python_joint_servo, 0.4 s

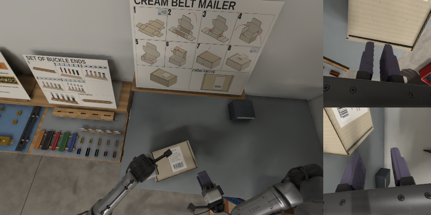R joints 12 48 -116 122 -75 -92 19, 137 -182 167, 92 18 -36, 35 7 93, 43. L joints -7 17 -50 124 9 -97 -24, 219 33 147, 4 -16 -99, -98 -21 -1, 14. Torso joints 583. Base. Head -8 69. Camera 215 -8 887, 36 -5 -93, -14 -99 0
right.servo_j([0.217, 0.840, -2.033, 2.125, -1.313, -1.601, 0.333])
right.gripper.move(0.043)
left.servo_j([-0.116, 0.291, -0.874, 2.157, 0.159, -1.702, -0.419])
left.gripper.move(0.014)
torso.move(0.583)
base.move(0.000, 0.000, 0.000)
head.move(-0.140, 1.200)

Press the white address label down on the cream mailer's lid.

right.servo_j([0.226, 0.906, -2.042, 2.161, -1.342, -1.588, 0.352])
right.gripper.move(0.070)
left.servo_j([0.006, 0.020, -1.018, 1.847, 0.006, -1.795, -0.361])
